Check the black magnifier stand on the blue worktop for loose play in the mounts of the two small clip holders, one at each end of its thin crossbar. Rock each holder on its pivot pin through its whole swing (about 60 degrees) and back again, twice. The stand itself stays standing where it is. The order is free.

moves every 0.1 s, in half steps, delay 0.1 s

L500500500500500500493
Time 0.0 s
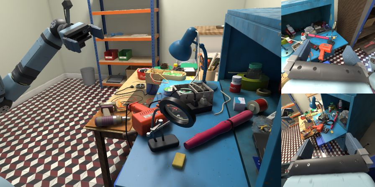C525 R464510269558526577580501440094e397572180 L455527410576518438435528429094e347584419

L516504490504504505500
L542508477513508514480
L566512465521512525500
L585518454526516532488
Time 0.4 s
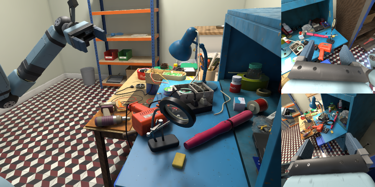C525 R464510269558526577580501440094e397572180 L461528407572527436430528434074e351581426

L596522446530520534500
L597524445532520535488
L593524447530518534500
L587524451529518531500
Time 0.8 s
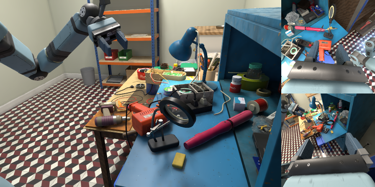C525 R464510269558526577580501440094e397572180 L482533395551558436415520451050e376562454

L571520458525516526488
L548514473518510518500
L529510484511504510500
L521508486507504508500
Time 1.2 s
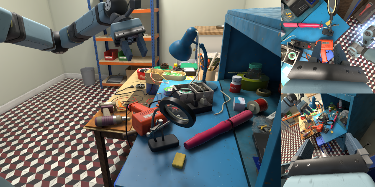C525 R464510269558526577580501440094e397572180 L496537387533575443408512462038e401536468

L523508487507506508500
L524508485507506508500
L524508485507504508500
L521508486507504508500e544354507
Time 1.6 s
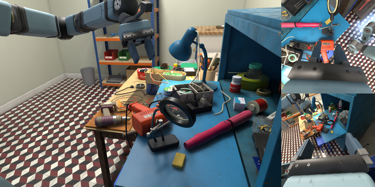C525 R464510269558526577580501440094e397572180 L501539384526580446406508466038e411521471

L522508489509504509492e547308496
L525512486511506510500e561308469
L527514483510506512500e567354454
L528516481510506512500
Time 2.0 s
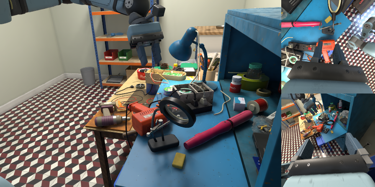C525 R464510269558526577580501440094e397572180 L506542381518586451405503470030e422483469

L527514483511506510500
L527514483510506512500
L535520476511508513500
L553542460514510516500
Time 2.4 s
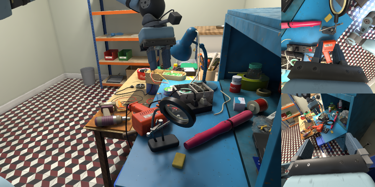C525 R464510269558526577580501440094e397572180 L512545377507590457403496475030e436467458

L561560448514508516500
L552570448
L536566458502502501500
L518556471
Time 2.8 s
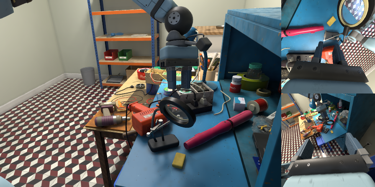C525 R464510269558526577580501440094e397572180 L524559366497594465403489479030e457463439

L507540481
L502520492
hold
hold
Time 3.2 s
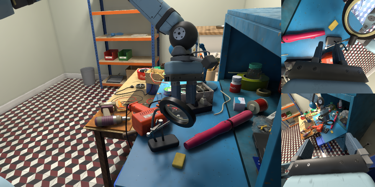C525 R464510269558526577580501440094e397572180 L525566362497593465403489480030e464466433

hold
hold
L502516492500500500492
L501534485500500500489
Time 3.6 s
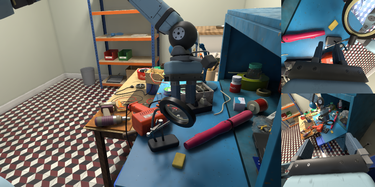C525 R464510269558526577580501440094e397572180 L525566362497593464403490480030e464466433

L503542481500498500500
L502540483
L500534487
L498530490500500500492
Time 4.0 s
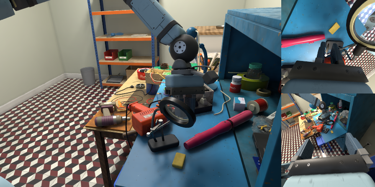C525 R464510269558526577580501440094e397572180 L526575358497593465403489479019e468470429

L499520493
L500512496
L504504497500492500500
L506502501500484500500
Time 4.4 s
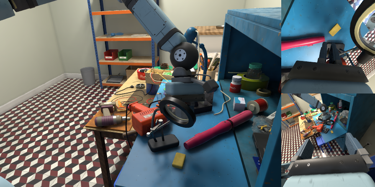C525 R464510269558526577580501440094e397572180 L526579357498593465403489478011e470472426

L511500501501474503500
L517498502500466504500
L526496502501462507500
L529496506499462511500
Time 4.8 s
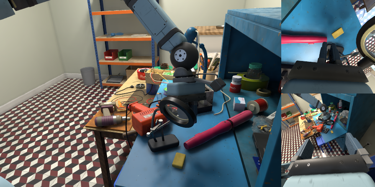C525 R464510269558526577580501440094e397572180 L529579357503594465410487458011e471470424

L528498512498464512500
L522500518499466511500
L517500520497468510500
L510500519498472508500
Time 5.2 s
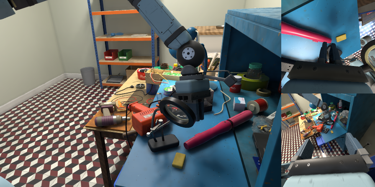C525 R464510269558526577580501440094e397572180 L534578360504593465427479435011e472469422

L508500515500478504500
L506500510499484502500
L502500505499492502500
hold
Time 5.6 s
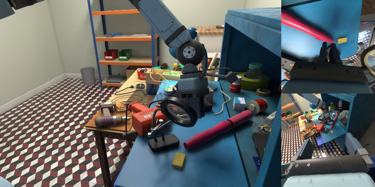C525 R464510269558526577580501440094e397572180 L536578363507593464438476425011e472468422

hold
hold
L498502499501502498500
L497500496501504498500
L497500494500508500500
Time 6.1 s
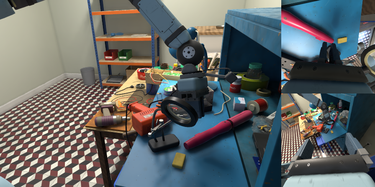C525 R464510269558526577580501440094e397572180 L535578363507593465438476425011e472468422

L494498490501516498500
L490500485502528496500
L486500479501542494500
L480500478500552491500
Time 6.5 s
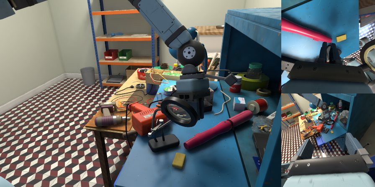C525 R464510269558526577580501440094e397572180 L534578360503593465426478437011e472469422

L476500481501556489500
L472500488499556488500
L471502494498552490500e496504507
L476502499497546492500e499502502
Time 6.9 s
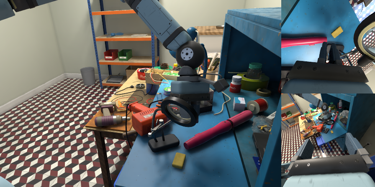C525 R464510269558526577580501440094e397572180 L528578357495594465405485473011e472472424

L481502501498538495500e498500504
L486502502497526496500e498500504
L492502503499514497500
L499500502501498498500
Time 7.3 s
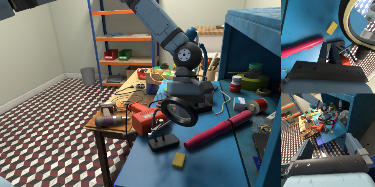C525 R464510269558526577580501440094e397572180 L525579357491593465401489498011e471472425

L504500500500478500500
L513502500499454502500
L520502501501438503500
L524498501502446505500
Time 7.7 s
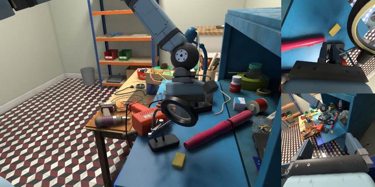C525 R464510269558526577580501440094e397572180 L526579357499593464404489475011e471470424

L526496502500460509500
L526496507499466511500
L526498511499466511500
L521498516499466511500
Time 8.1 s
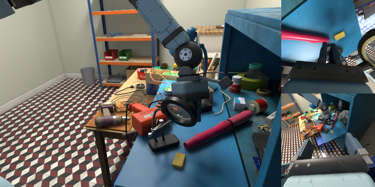C525 R464510269558526577580501440094e397572180 L532578358503594465418482446011e473467420

L518500518498468508500
L512500520498472508500
L509500518499476506500
L504500513499478502500
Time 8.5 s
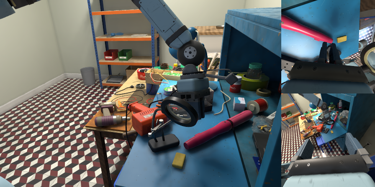C525 R464510269558526577580501440094e397572180 L535578362505593464434476429011e473466419

L503500508500484500500
L501500503
L499500497500504500500
L497500494500512500500
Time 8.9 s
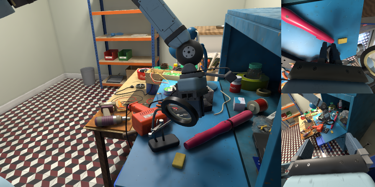C525 R464510269558526577580501440094e397572180 L536578363508593465441476423011e472465419

L492500489501518498500
L489500483502528496500
L486498479501540494500
L482498479502550492500
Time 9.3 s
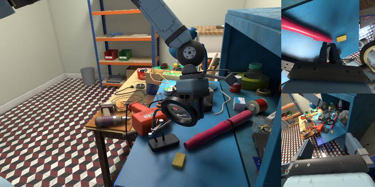C525 R464510269558526577580501440094e397572180 L534578360503593465428478435011e473466419

L479500480501556489500
L474502484498556490500
L472502492498552490500
L476502499497546492500
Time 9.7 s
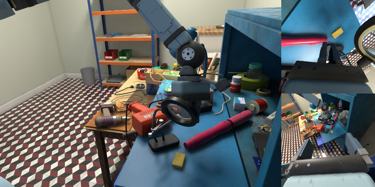C525 R464510269558526577580501440094e397572180 L529578357496594465406485470011e473470422

L479502501498538495500
L486502502500526496500
L493502501499516497500
L496500500498508499500
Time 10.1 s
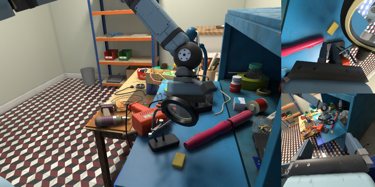C525 R464510269558526577580501440094e397572180 L525578357491594466401489495011e471472425

hold
hold
L500500500
L501498503500498500505
L502484505500494500500
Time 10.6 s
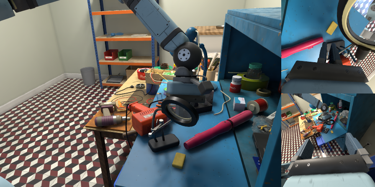C525 R464510269558526577580501440094e397572180 L525579357491593466401489497011e471473425

L502466513501492498508
L494446529500510491500
L485432542499536481500
L479428545498564470500
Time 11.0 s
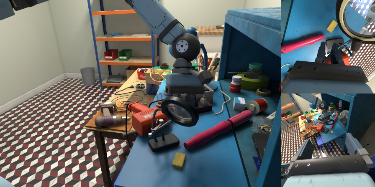C525 R464510269557526577580501440094e397572180 L525571360494594466400492498019e467469430

L472432542500582462500
L464438538503590459500
L457444534503590459503
L452452527503592459500
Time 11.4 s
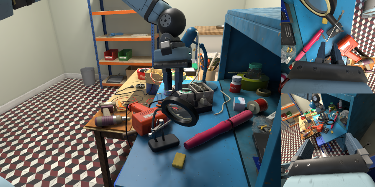C525 R464510269558526577580501440094e397572180 L518556369500595468416518552019e453467445

L445462519505592460503
L439476509507590461500
L437488499510590460500
L444504486511590461500
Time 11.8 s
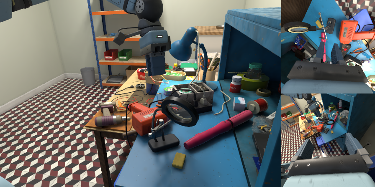C525 R464510269557526577580501440094e397572180 L506548374508594468478533592023e438473459

L451518477511590461500
L464530470514590460500
L476536467514590460500
L486536466516590461500
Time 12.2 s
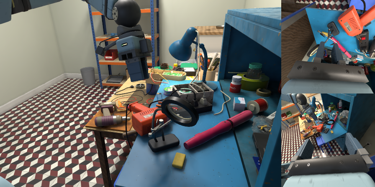C525 R464510269558526577580501440094e397572180 L495551369516594469551519584023e434477462

L495536466517588459500e532490478
L503534468518588457500e536490474
L509532471520588458500e538486470
L512530472521588459500e539482469
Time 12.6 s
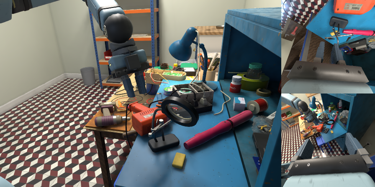C525 R464510269558526577580501440094e397572180 L494559362524592468594487532023e441475457

L515528476522586457500
L516524479523586456500
L515520481524584458500
L514518482519566467500
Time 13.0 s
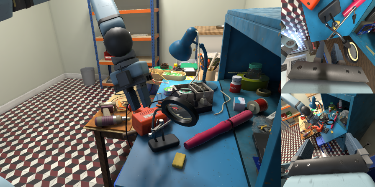C525 R464510269558526577580501440094e397572180 L497565356531588465583457465023e449471450

L513516484515544476500
L509510491506522488500
L504502497502506496500
hold
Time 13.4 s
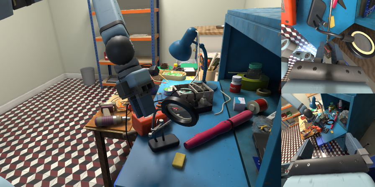C525 R464510269558526577580501440094e397572180 L500569353534587463555450433023e454467444

hold
L507522490500500500496
L515542481
L519544485e535510467
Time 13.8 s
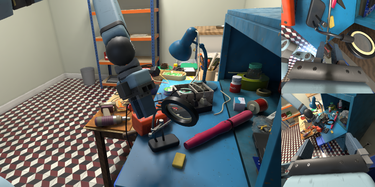C525 R464510269558526577580501440094e397572180 L500570352534586463555450433023e456468442

L518530496500500500492e525500470
L515518501e515496481
L511510501e511494483
L506504501499492502500e507496490
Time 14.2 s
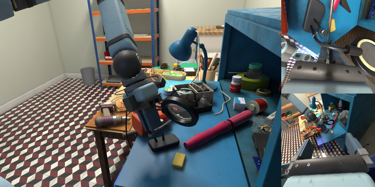C525 R464510269558526577580501440094e398573180 L504578350534587463555450433011e462470436

L501502503498482504500e502504501
L497502505497468505500e503504499
L494502508498452508500e507498490
L490502506500438509500e515492476
